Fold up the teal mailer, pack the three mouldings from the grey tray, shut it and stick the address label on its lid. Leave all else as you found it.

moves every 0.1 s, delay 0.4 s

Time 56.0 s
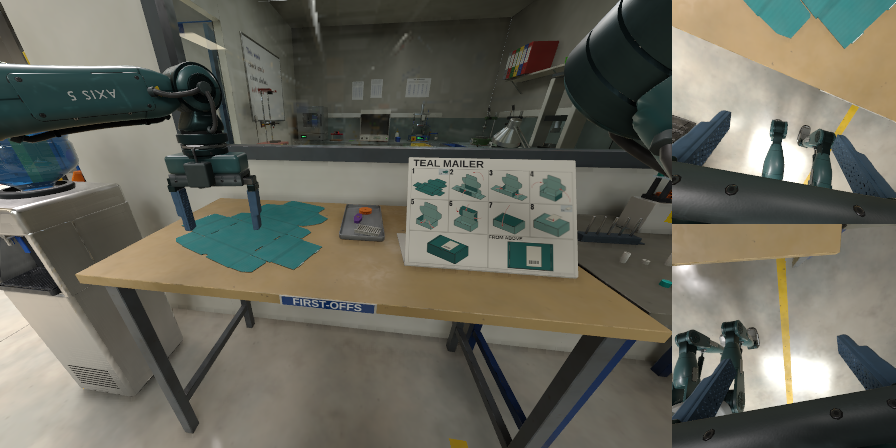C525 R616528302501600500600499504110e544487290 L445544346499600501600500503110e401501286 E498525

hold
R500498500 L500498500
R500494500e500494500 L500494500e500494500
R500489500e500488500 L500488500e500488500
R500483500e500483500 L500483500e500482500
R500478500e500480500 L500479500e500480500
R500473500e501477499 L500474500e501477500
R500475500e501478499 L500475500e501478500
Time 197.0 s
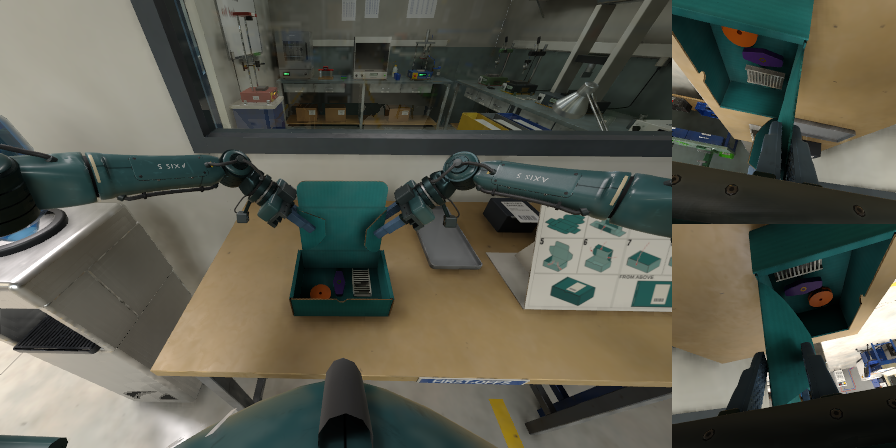C540 R519588357430571503496500400041e603536297 L482590358571571497503500600007e397531304 E502540

R527472509500499493500
R516481521499499483500
R504490530498500474500e458468530
R488492529499500475500
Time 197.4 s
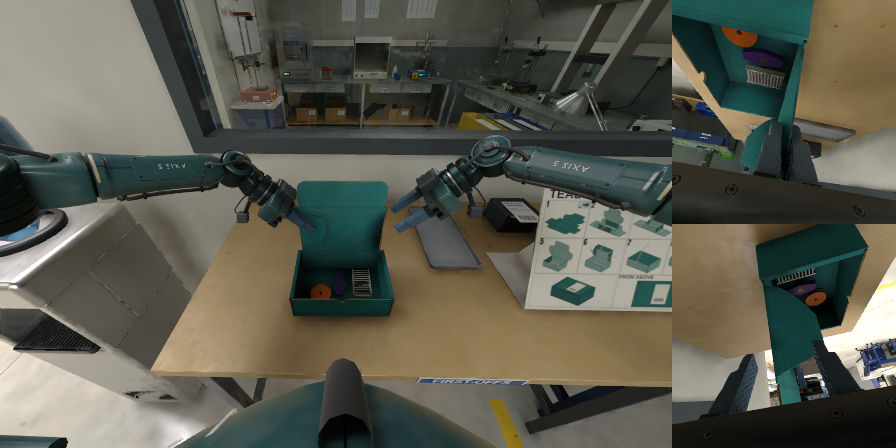C540 R530579356430571503496500400060e608533291 L483590358571571497503500600007e397531304 E502540

R476490523500500480500
R464491514500500487500
R454490508500500492500
R449489505500500494500
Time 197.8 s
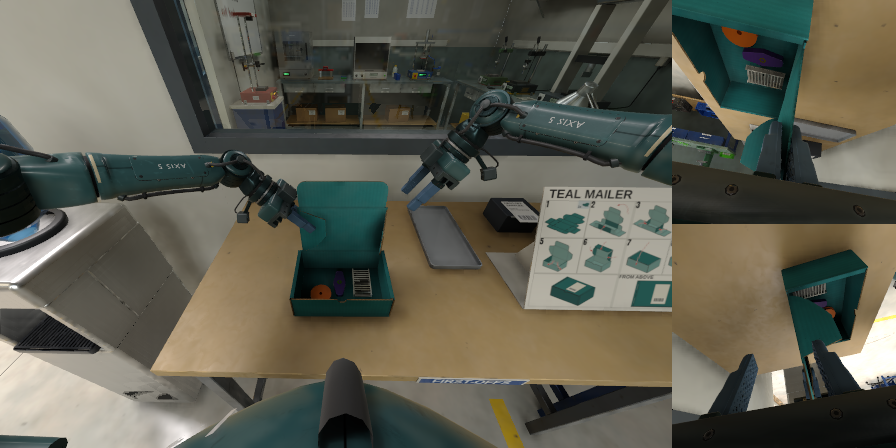C540 R535571365452588501497500400060e601524296 L483590358571571497503500600007e397531304 E502540

R447488504500501496500
R439493503500501497500 L509503499500501499500
R436498503500501497500
R467499505
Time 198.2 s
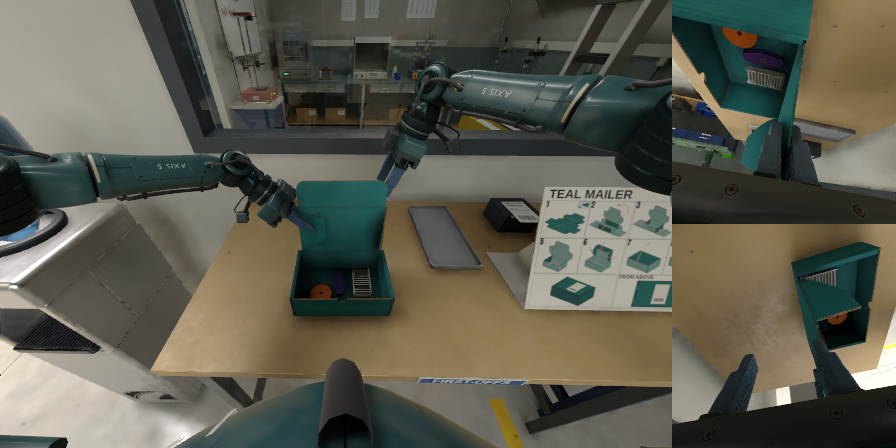C540 R518566372470595501497500400059e575516308 L480590359570571498503500600007e396531304 E502540

R489497501
hold
hold
hold
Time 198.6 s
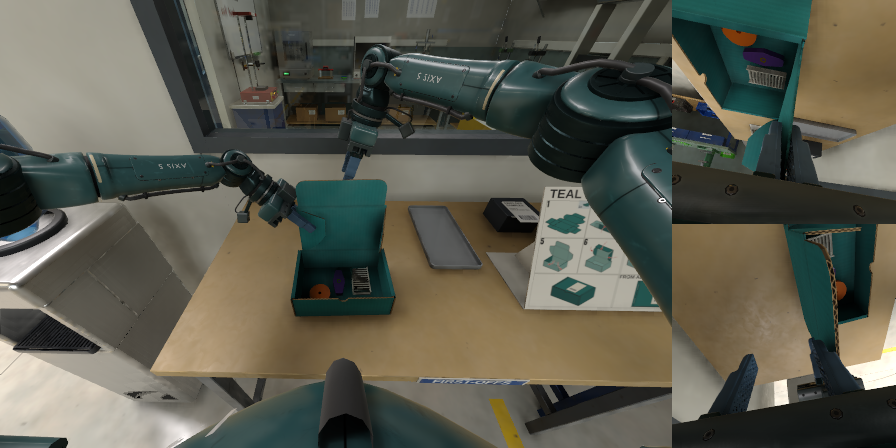C540 R498563372474597500498499400060e558515310 L483590358571571497504500600007e397531304 E502540

hold
R499499488e512490496 L500499498502500500500
R499499475 L500500497505500500500
R500503470 L499500495507500500500
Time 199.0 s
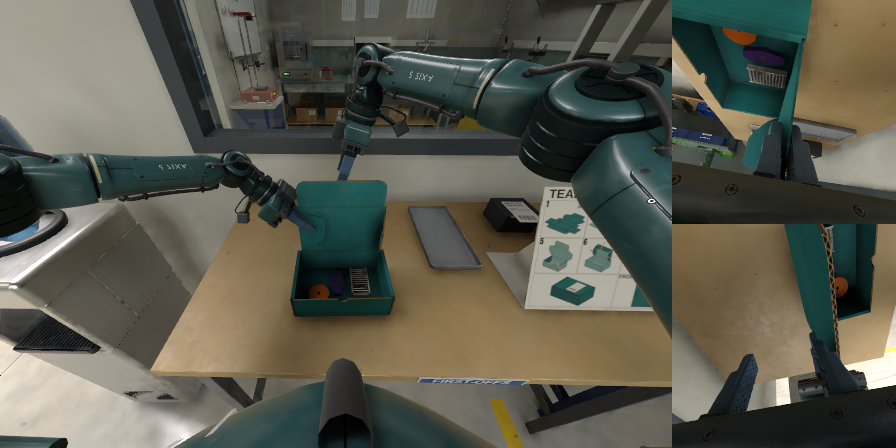C540 R497562372474597501497500400060e555515310 L483590358571571497504500600007e397531304 E502540

R499508470 L499500495507499500500
R498512471 L499500496507499500500
R498516471 L499500497508499499500
R498520473501500499500 L499500497508499499500
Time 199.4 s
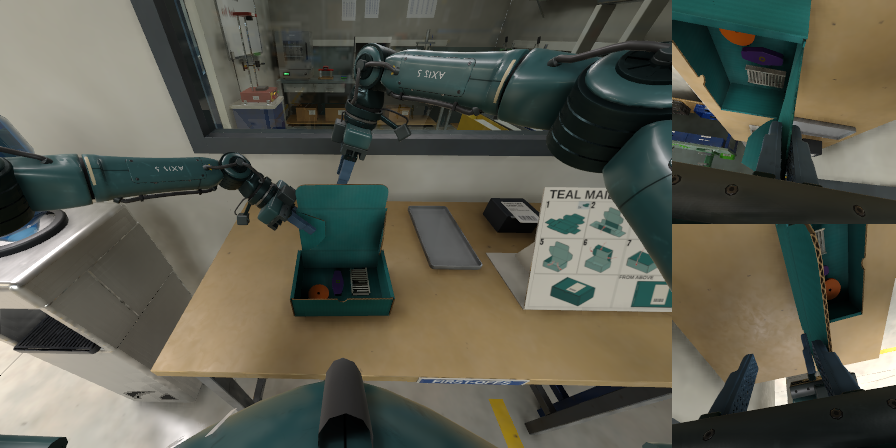C540 R497563366474597502496501400059e560512309 L483591357571571500504495600007e396531304 E502540

R498523476504500499500 L499500496509499499500
R498525479505500500500 L499501495510498499500
R498526480505500500500 L500502495511498499500
R498526482507500499500e505494495 L500503494512499499500
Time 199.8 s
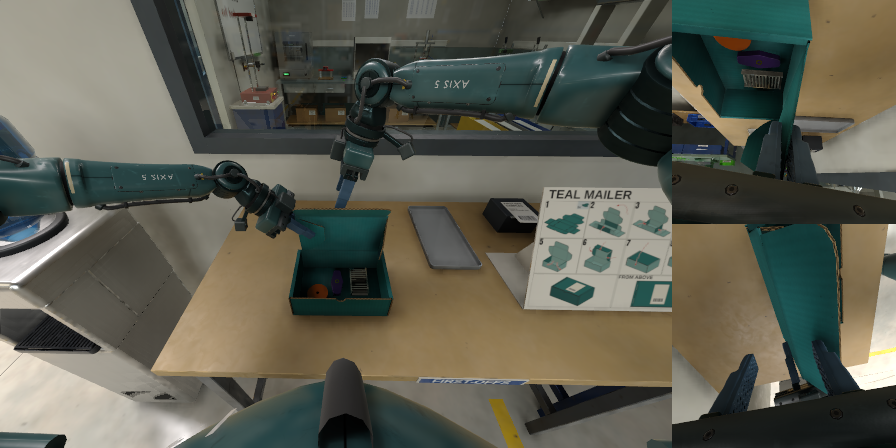C540 R497567354474596502496501400059e570509306 L483591354571570509505483598007e392530301 E502540

R499526485508500499500e501493496 L500503493513499499500
R499526488508500499500e499495498 L500504493513499499500
R500524491508500499500e497496499 L500504493513500499500
R500521494507500500500e495496499 L501504492512500499500
